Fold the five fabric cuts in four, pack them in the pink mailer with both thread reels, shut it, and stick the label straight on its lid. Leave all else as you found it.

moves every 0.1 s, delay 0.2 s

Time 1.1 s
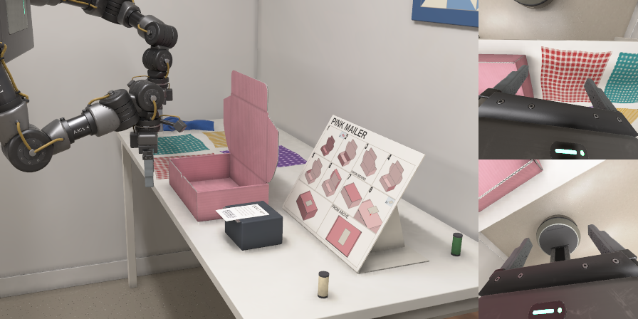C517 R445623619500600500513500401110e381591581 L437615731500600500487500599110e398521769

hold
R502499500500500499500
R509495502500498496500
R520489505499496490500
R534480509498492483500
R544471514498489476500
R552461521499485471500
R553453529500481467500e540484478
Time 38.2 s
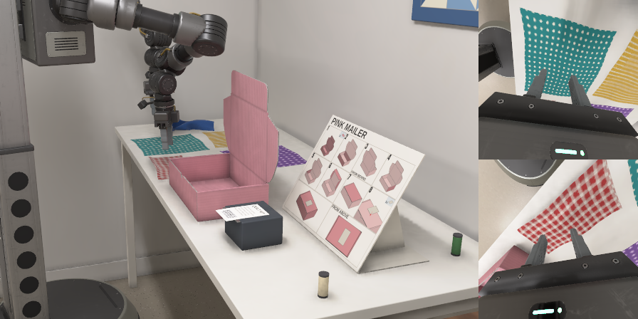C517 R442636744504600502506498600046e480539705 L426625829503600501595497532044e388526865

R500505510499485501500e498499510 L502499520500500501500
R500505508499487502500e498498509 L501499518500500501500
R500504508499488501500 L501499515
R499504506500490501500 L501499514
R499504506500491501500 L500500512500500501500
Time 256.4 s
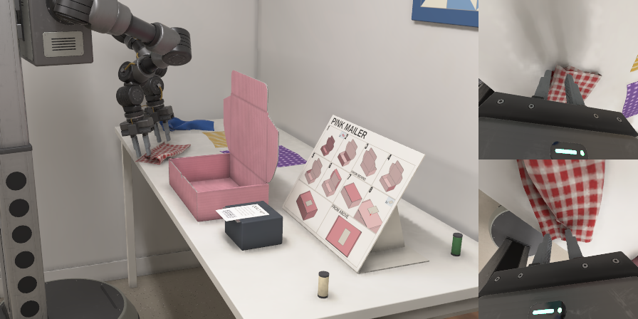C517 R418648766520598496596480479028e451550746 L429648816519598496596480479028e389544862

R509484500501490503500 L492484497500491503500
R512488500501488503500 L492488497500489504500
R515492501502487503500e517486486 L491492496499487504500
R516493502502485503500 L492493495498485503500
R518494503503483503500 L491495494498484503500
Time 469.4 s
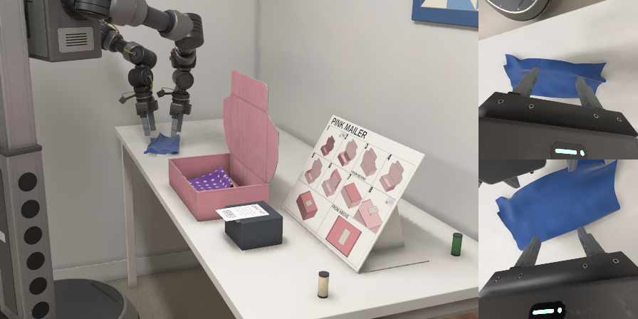C517 R441645817484599501509501600073e458541766 L417645818515599499506500600073e364554858

R497510502500489501500 L505510497500492499500
R497507502501491501500 L504508497500494499500e503504494
R499505500501494501500 L503506498500496499500
R499503500500496500500 L503503498500498499500
L501502499
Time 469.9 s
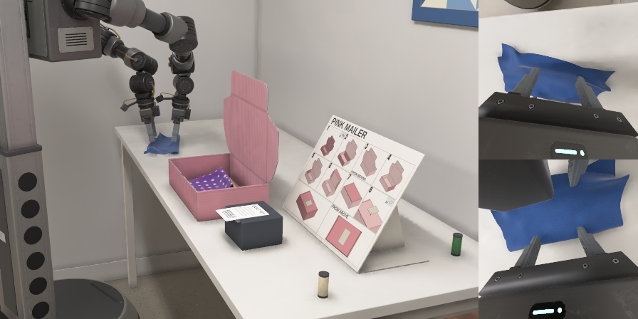C517 R440649818482598499494500600073e453544769 L419649817517599501494500600073e365557854

R499501500
hold
hold
hold
hold
R500503500 L500503500500499500500
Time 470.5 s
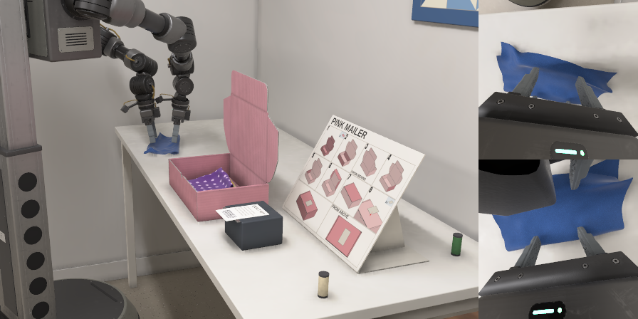C517 R440650818483598498493501600073e452544769 L420649817517599501494500600073e365558854

R499507501 L501508500500498500500
R499510501501499500500 L501510500
R499510501501498500500 L501510500500499500500
hold
R499502500
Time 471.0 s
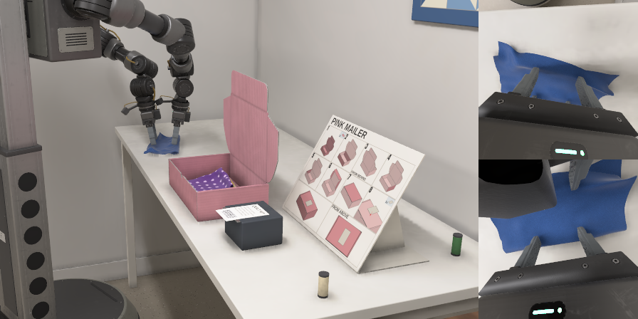C517 R439653818483598499492500600073e450547769 L420652817517599501492500600073e365560853

hold
L500500500
hold
L500501500
R500502500 L500502500
R500503500 L500502500
R499503500 L501502500
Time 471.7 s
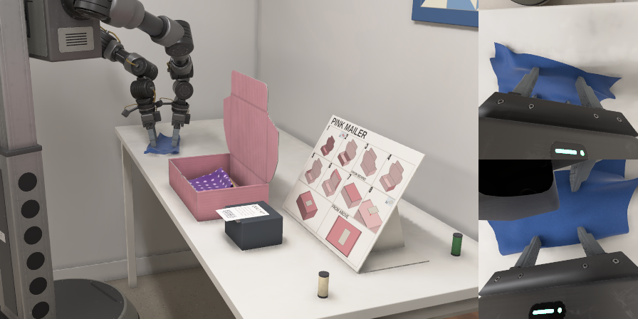C517 R439654818483598499491500600073e450547770 L420654817517599501491500600073e365560852

R499503499 L501503500
R499502500 L501503499
R500502500 L500503499
hold
L500503500500500500500
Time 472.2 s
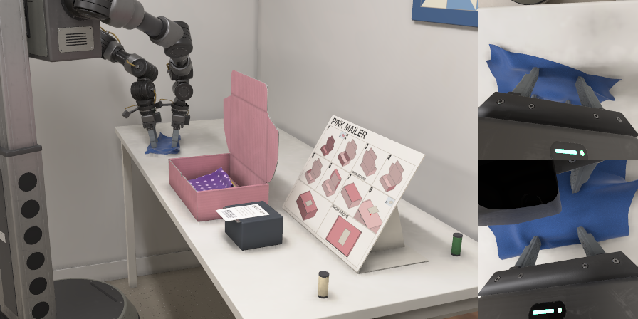C517 R439655818483599499491500600073e449548770 L421655817517599501491500600073e365561852

hold
hold
R500502500500500501490 L500503500500500500490
R500503500500500501490 L500503500500500500490
R500503500500500500490 L500503500500500500490
R500503500500500500490 L499503500500500500490
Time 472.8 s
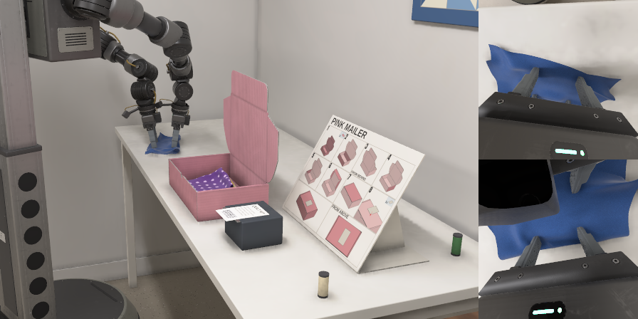C517 R439655818482598498491500600062e448548770 L421655817517598502491500600063e365561852

R500503500500500500490 L499503500500500500490
R500503500500500500490 L500503500500500500490
R500503500500500500490 L500504500500500500490
R500503500500500500490 L500503500500500500490
R500503500500500500490 L499503501500500501490
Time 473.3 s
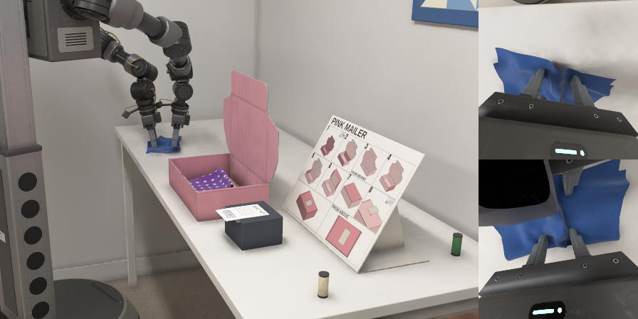C517 R439655818483598498491500600035e448548770 L421655817518598502491500600043e365561852

R500503500500500500490 L499503501500500501490
R500503500500500500490 L499504501500500500490
R500503500500500500490 L500504500500500500490
R500502500500500500490 L499503500500500500490
R500503500500500501493 L499503500500500500490
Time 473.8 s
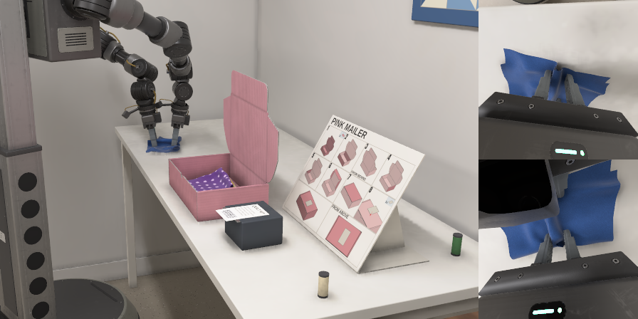C517 R439655818483599498491500600014e448548770 L421655817518598502491500600024e365561852

R501503500500500501493 L500503501500500500491
L500504501500500501493
hold
L499503501500500500495
hold
